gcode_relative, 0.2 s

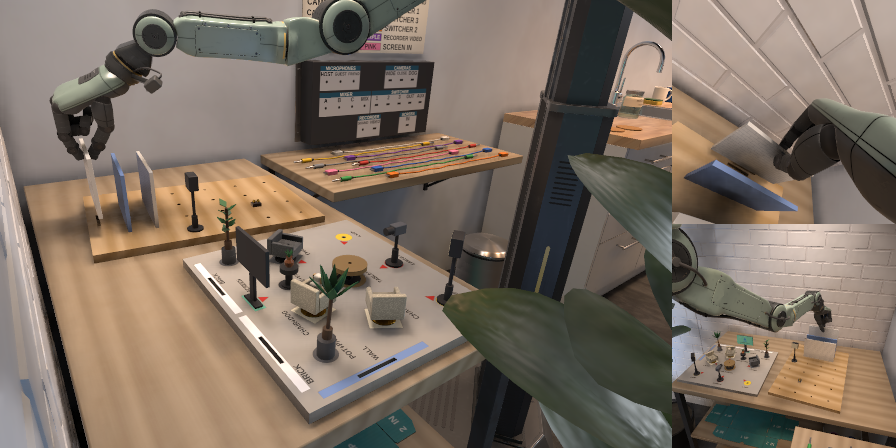R 768 465 161, 24 -12 -96, 72 69 10, 0, tips 20 45 148, 22 66 149, 8 52 82, -13 48 73. Base. Camera 60 1111 397, 27 -88 -40, -95 -32 5

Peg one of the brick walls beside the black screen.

G91 G1 X-0.8 Y-0.7 Z44.2
M100 (middle) -0.1 0.1 -3.4
M100 (ring) 0.0 1.0 -2.7
